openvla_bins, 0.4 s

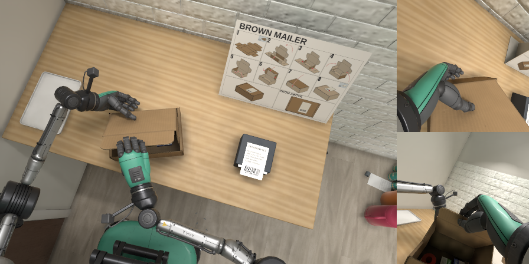R -216 39 813, -35 -54 76, -7 -80 -60, 0, tips 15 41 123, 21 54 125, 4 54 124, -13 53 121, -28 53 109. L -221 -76 970, 81 46 37, 9 52 -85, 85, tips 15 3 124, 21 -97 126, 4 -97 126, -12 -97 121, -28 -97 106. Base. Camera 1874, 0 -25 -97

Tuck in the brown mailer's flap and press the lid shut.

128 128 128 163 122 129 1 128 127 129 128 128 128 128 128 128 128 128 128 128 128 128 129 128 127 120 129 126 226 128 128 128 128 128 128 128 128 128 128 128 128 128 128 128 128 128 128
